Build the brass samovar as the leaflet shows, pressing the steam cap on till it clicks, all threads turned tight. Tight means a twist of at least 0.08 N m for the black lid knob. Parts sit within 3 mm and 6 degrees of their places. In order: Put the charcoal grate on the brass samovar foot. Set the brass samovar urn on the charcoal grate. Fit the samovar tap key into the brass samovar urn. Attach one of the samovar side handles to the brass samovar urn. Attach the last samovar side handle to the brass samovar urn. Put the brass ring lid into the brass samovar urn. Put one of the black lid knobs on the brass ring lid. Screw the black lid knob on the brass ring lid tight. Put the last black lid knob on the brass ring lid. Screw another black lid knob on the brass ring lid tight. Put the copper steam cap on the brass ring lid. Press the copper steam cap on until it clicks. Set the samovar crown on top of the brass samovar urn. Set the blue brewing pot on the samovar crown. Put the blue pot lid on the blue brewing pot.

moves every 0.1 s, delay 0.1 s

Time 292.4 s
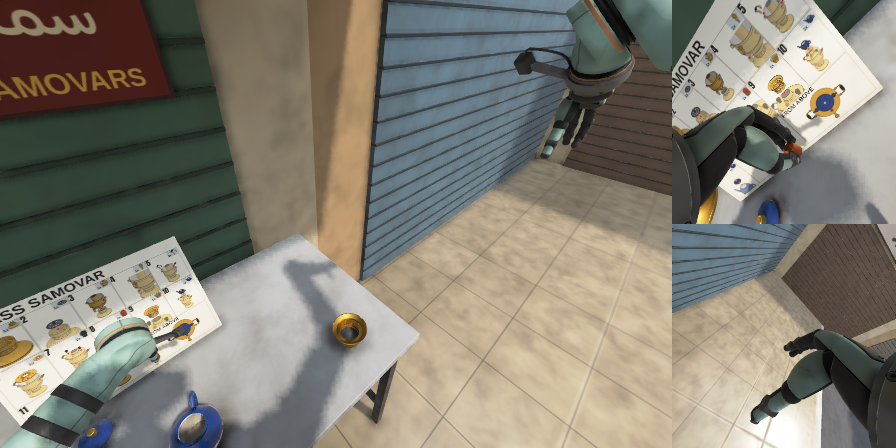C537 R596542361500600500581500558081t513490603i518589604m503590605e606512279 L389658330501600500577499436011t512474604i520450605m506450605e392613242

L462480467500483500500e490497479
L462480468499482500500e493498482
L462479468499481500500e494497484
L462479468500481501500
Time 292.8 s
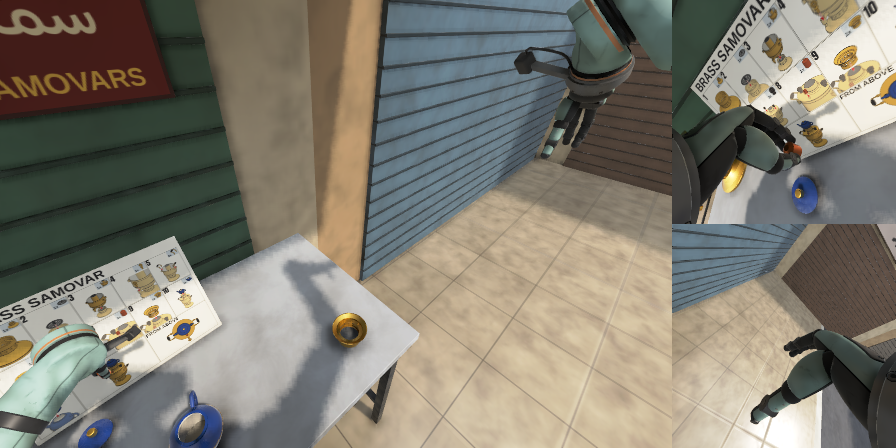C537 R596541361500600500581499558081t513490603i518589604m503590605e606512280 L372649316501600500591499458011t512474604i520450605m505451605e388611232

L462480468500481501500
L463480468499481500500
L463479468499481500500
L462479468499481501500e495495492
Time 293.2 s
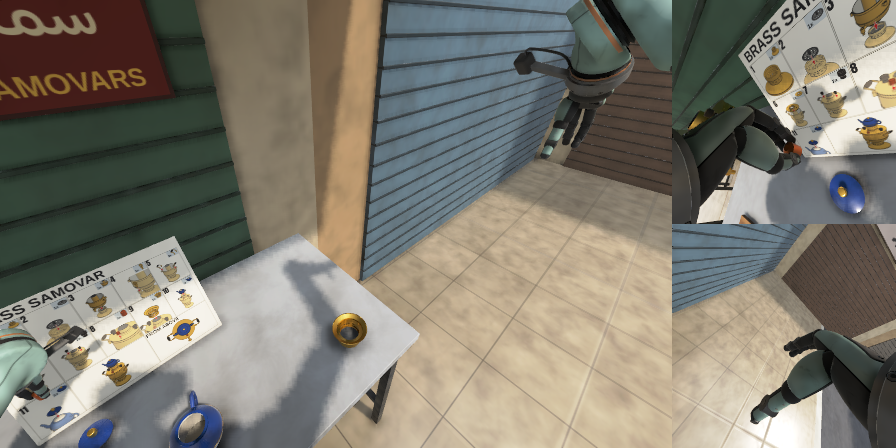C537 R596542361500600500581499558081t513490603i518589604m503590605e606512280 L356640303501600500599499485011t512474604i520450605m505451605e386610226

L462480468499482501500
L462479468500482500500
L463480467500482500500
L463480467499482500500
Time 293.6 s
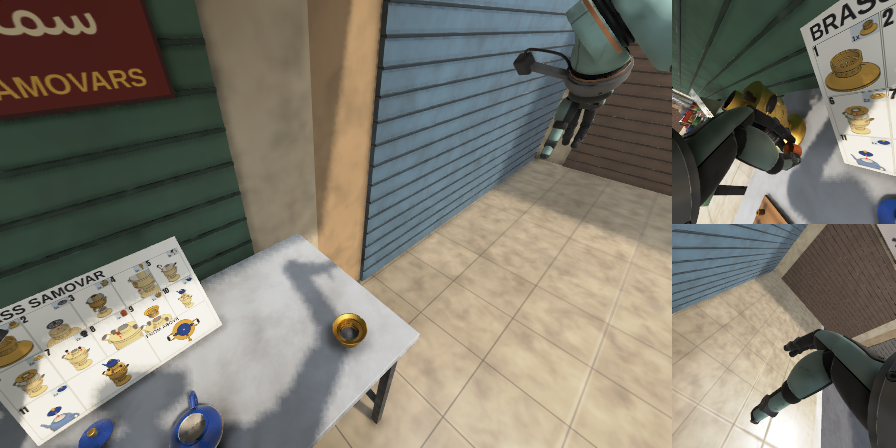C537 R596542361500600500581499558081t513490603i518589604m503590605e606512280 L339631289501600501599499512011t512474604i520450605m505451605e383608223

L462479467499483501500e490489499
L462479468500484501500e488486498
L463480468500485500500e488485499
L463481468499486500500
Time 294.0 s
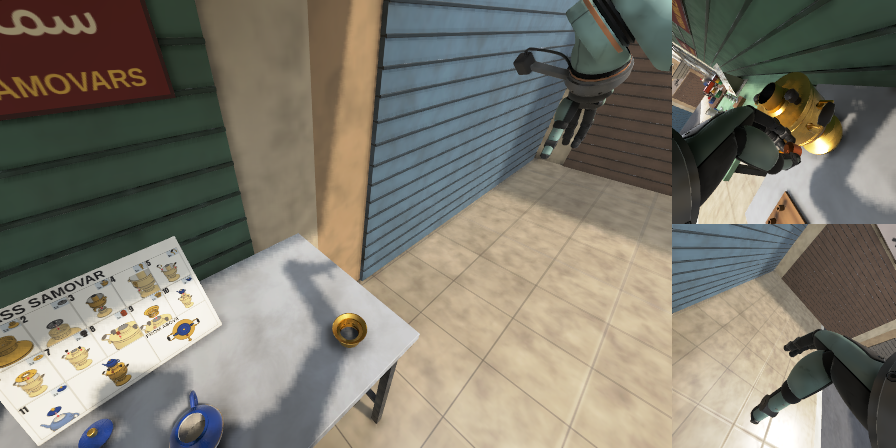C537 R596542361500600500581499558081t513490603i518589604m503590605e606512280 L322623276500600500593500536011t512474604i520450605m505451605e380604222

L462483467499487501500
L463488468500488501500
L472501474500491501500
L482512483500494501500
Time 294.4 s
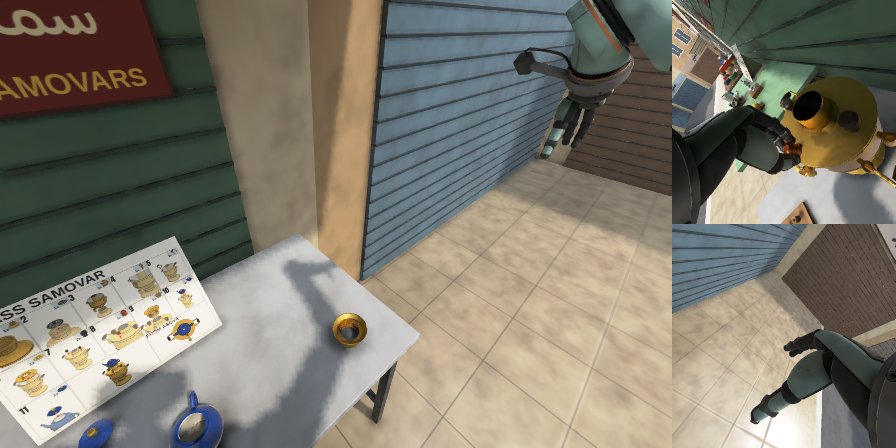C537 R596542361500600500581499558081t513490603i518589604m503590605e607512280 L306617262500600500585500553011t512474604i520450605m505451605e374596221

L491510491
hold
Lt501494499
Lt501495499m501502499
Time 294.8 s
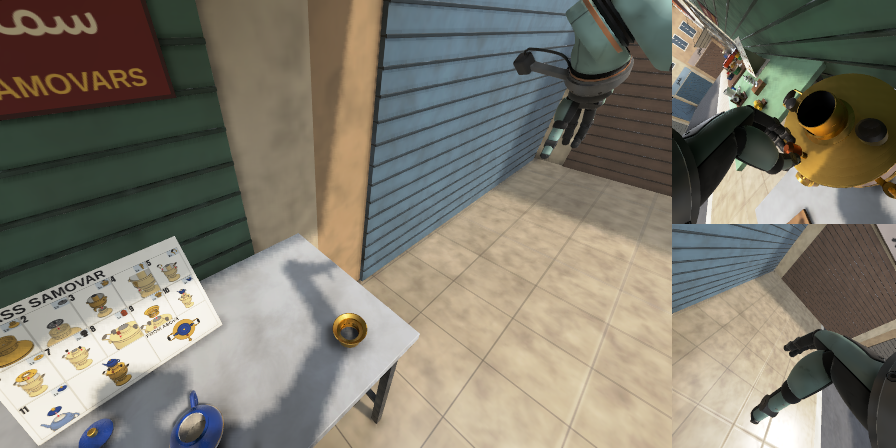C537 R596542361500600500581499558081t513490603i518589604m503590605e607512280 L303621259500600500583500556011t512474604i520450605m505451605e373594220

hold
Li499504499
hold
hold
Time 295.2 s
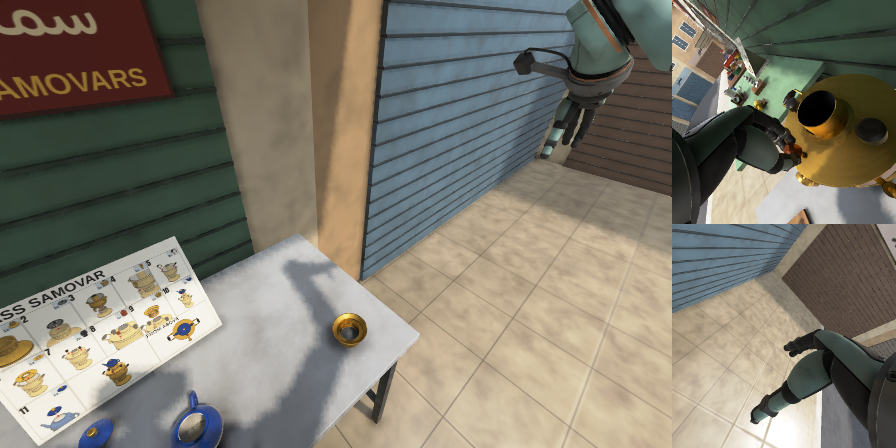C537 R596542361500600500581499558081t513490603i518589604m503590605e607512280 L303621259500600500583500556012t513475605i520450606m506451605e373594220

hold
hold
L502498499
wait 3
L501501499
L501504498500500499500
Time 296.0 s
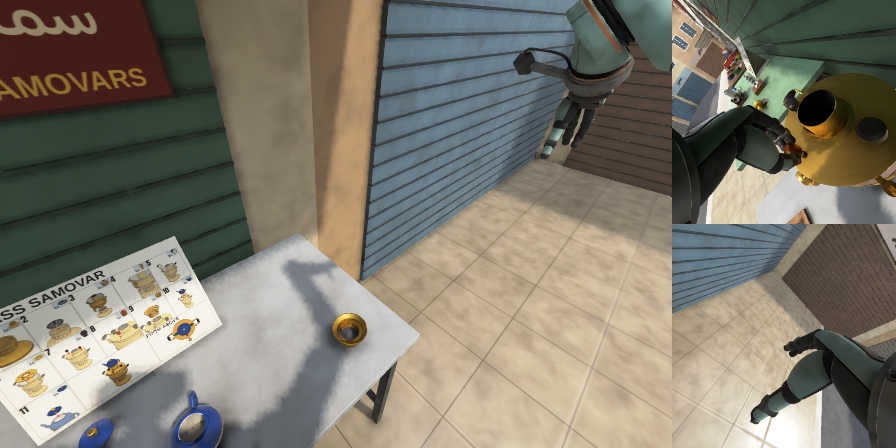C537 R596542361500600500581499558081t513490603i518589604m503590605e607512280 L303621259500600500583500556012t513475605i520450606m506451605e373594220

L501507498
L501508498
L501508499
L502507499
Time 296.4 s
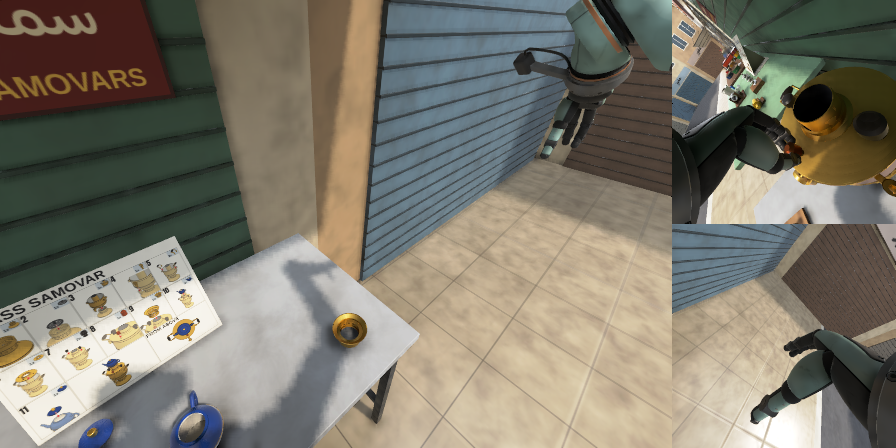C537 R596542361500600500581499558081t513490603i518589604m503590605e607512280 L303625259501600500583500556012t513475605i520450606m506451605e374595219

hold
L501500499
Lt500493498m499503499
hold
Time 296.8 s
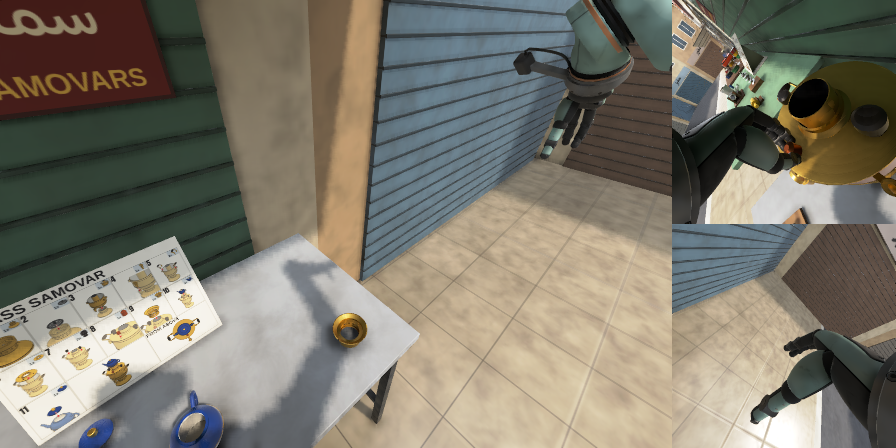C537 R596542361500600500581499558081t513490603i518589604m503590605e607512280 L303627259501600500583500556012t513475605i520450606m506451605e374596219

Lt500492497i499505498
Lt500492498
hold
Lt499494499
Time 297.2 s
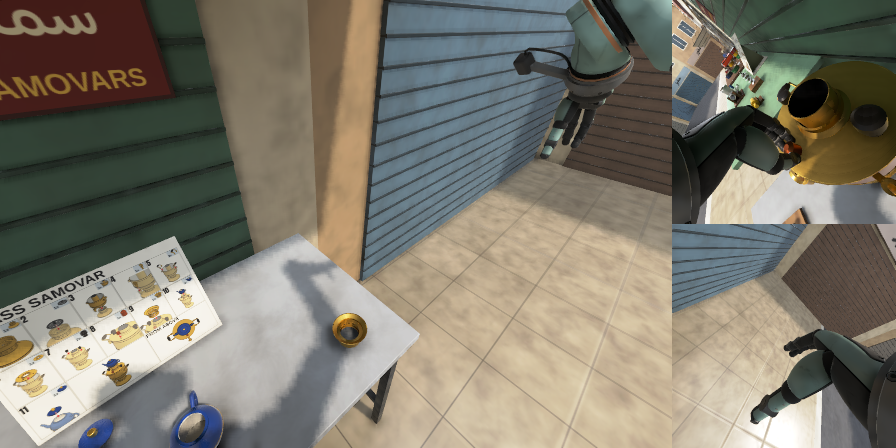C537 R596542361500600500581499558081t513490603i518589604m503590605e607512280 L303627259501600500583500556011t513474604i520450605m505451605e374596219

Lt500495499i500504499m500502499
Lt500498500i500501500m500501500
Lt500501500i500499500m500499500
Li499499500m500498500
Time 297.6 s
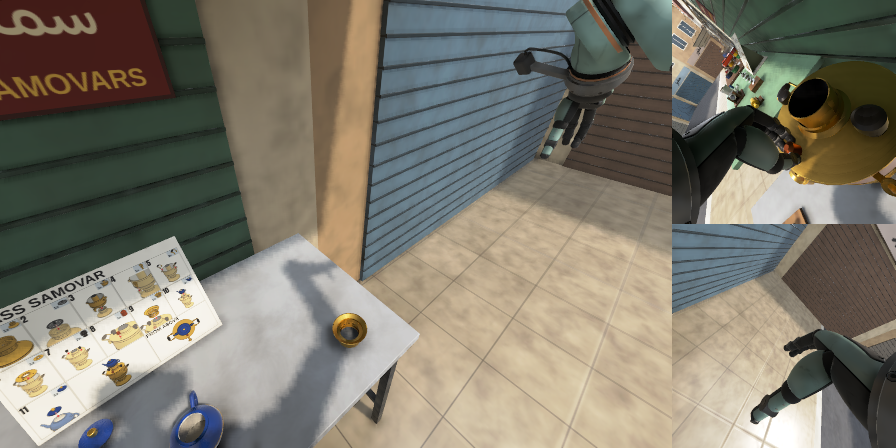C537 R596542361500600500581499558081t513490603i518589604m503590605e607512280 L303627259501600500583500556012t513475605i520449606m505451605e374596219

Lt500502500i499498500m500498500
Lt500502500i500498500m500497500
Lt500503500i500497500m500497500
Lt500502500i500496500m500496500
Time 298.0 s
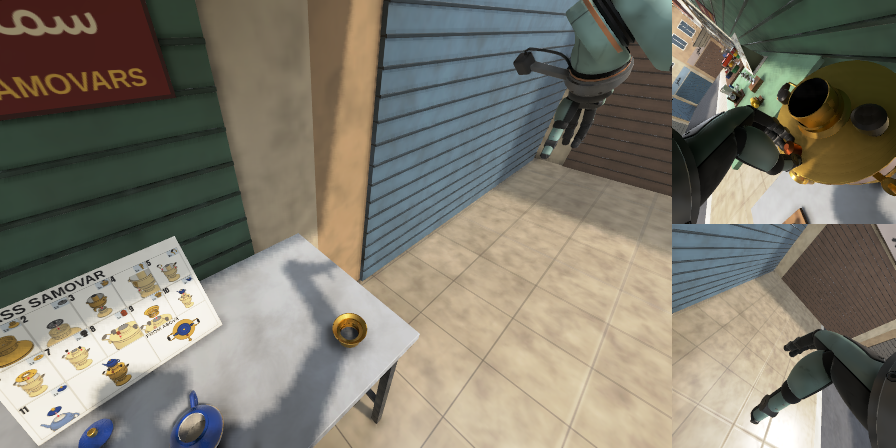C537 R596542361500600500581499558081t513490603i518589604m503590605e607512280 L303627259501600500583500556016t513477605i519447606m505448605e374596219

Lt500501500
Lm500497501
L501497499
L501492499m500499500
